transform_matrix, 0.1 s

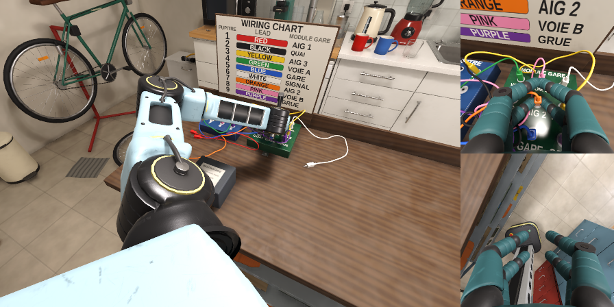R 395 -286 195, 0 0 -100, -23 -97 0, 25, tips 19 -20 131, 19 20 131, -19 20 131, -19 -20 131. L 510 604 77, 54 63 -57, 76 -65 0, 0, tips 18 6 130, 19 -3 130, -19 -9 131, -19 12 131. Base. Head 66 44. Camera 84 74 534, 29 66 -69, 92 -40 0
right matrix: 0.974 -0.228 0.001 0.395 -0.228 -0.974 0.002 -0.286 0.001 -0.002 -1.000 0.195; gripper: 0.025; thumb: 0.019 -0.020 0.131; index: 0.019 0.020 0.131; middle: -0.019 0.020 0.131; ring: -0.019 -0.020 0.131
left matrix: 0.366 0.761 0.536 0.510 0.431 -0.649 0.627 0.604 0.825 0.001 -0.566 0.077; gripper: 0.000; thumb: 0.018 0.006 0.130; index: 0.019 -0.003 0.130; middle: -0.019 -0.009 0.131; ring: -0.019 0.012 0.131
base: 0.000 0.000 0.000
head: 1.156 0.760

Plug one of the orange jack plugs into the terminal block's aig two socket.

right matrix: 0.974 -0.228 -0.001 0.396 -0.228 -0.974 0.000 -0.286 -0.001 0.001 -1.000 0.195; thumb: 0.019 -0.021 0.131; index: 0.019 0.021 0.130; middle: -0.019 0.021 0.131; ring: -0.019 -0.021 0.131
left matrix: 0.371 0.760 0.533 0.513 0.433 -0.649 0.625 0.606 0.821 -0.001 -0.570 0.064; thumb: 0.018 -0.016 0.117; index: 0.019 0.029 0.106; middle: -0.019 0.024 0.107; ring: -0.019 -0.023 0.108
head: 1.154 0.760
